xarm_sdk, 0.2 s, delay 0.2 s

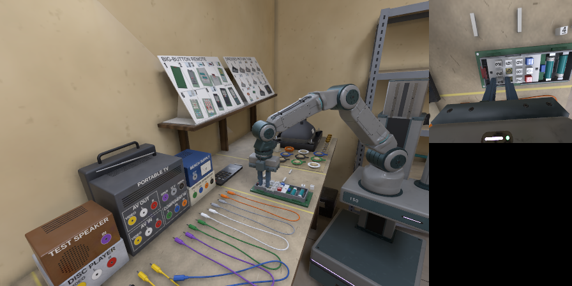R 570 -295 40, 0 0 -100, -24 97 0, 19. Base. Camera 1153 122 479, -60 -73 -33, -75 66 -9
arm.set_servo_cartesian([570.1, -295.1, 39.5, -180.0, -0.2, -166.4])
arm.set_gripper_position(144)
base.move(0.0, 0.0, 0.0)

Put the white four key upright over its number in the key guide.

arm.set_servo_cartesian([568.9, -294.2, 49.0, -180.0, -0.2, -166.4])
base.move(0.2, 0.0, 0.0)
